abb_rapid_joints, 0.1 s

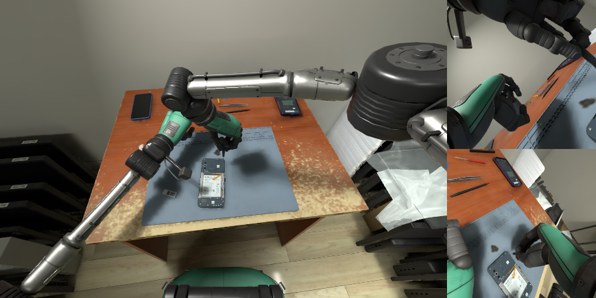R joints 96 6 -101 83 75 -108 145, 473 2 844, -12 5 -99, 32 -94 -9, 0, tips 13 38 125, 21 48 122, 4 54 123, -9 33 67, -19 34 62. L joints 13 29 -27 104 -3 -8 23, 582 94 824, 73 -26 -63, -52 38 -76, 10, tips 17 -29 107, 18 -65 108, 6 -43 74, -10 -40 66, -21 -40 60. Torso joints 218. Base. Head 0 44. Camera 148 0 1259, 60 0 -80, 0 -100 0
T_ROB_R: MoveAbsJ [96.1,5.8,-100.9,82.6,75.4,-108.1,145.4], vmax, fine, tool0;
T_ROB_R: g_MoveTo 0.0;
T_ROB_R: Set_thumb [12.9,38.1,124.5];
T_ROB_R: Set_index [20.6,48.1,122.5];
T_ROB_R: Set_middle [4.1,53.9,122.6];
T_ROB_R: Set_ring [-8.8,32.6,67.2];
T_ROB_R: Set_little [-19.3,34.1,62.4];
T_ROB_L: MoveAbsJ [13.1,28.9,-26.6,104.2,-3.4,-7.7,22.8], vmax, fine, tool0;
T_ROB_L: g_MoveTo 10.4;
T_ROB_L: Set_thumb [17.3,-28.9,106.6];
T_ROB_L: Set_index [17.8,-65.4,108.1];
T_ROB_L: Set_middle [5.9,-43.2,73.9];
T_ROB_L: Set_ring [-9.7,-39.9,65.8];
T_ROB_L: Set_little [-20.9,-39.5,59.5];
Set_torso [217.7];
Set_base [0.0,0.0,0.0];
Set_head [0.1,43.9];

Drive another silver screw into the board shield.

T_ROB_R: MoveAbsJ [96.1,6.1,-100.5,82.7,75.7,-108.0,145.0], vmax, fine, tool0;
T_ROB_R: g_MoveTo 0.4;
T_ROB_R: Set_thumb [11.0,46.1,121.7];
T_ROB_R: Set_index [20.3,46.6,122.0];
T_ROB_R: Set_middle [4.7,49.0,120.3];
T_ROB_R: Set_ring [-9.0,32.6,66.8];
T_ROB_R: Set_little [-18.3,34.2,62.6];
T_ROB_L: g_MoveTo 10.3;
T_ROB_L: Set_thumb [17.3,-28.4,106.8];
T_ROB_L: Set_index [17.8,-64.7,108.0];
T_ROB_L: Set_middle [5.8,-43.3,74.1];
T_ROB_L: Set_ring [-9.7,-40.3,65.1];
T_ROB_L: Set_little [-20.7,-39.5,59.7];
Set_base [0.0,0.1,0.0];
Set_head [0.2,43.9];
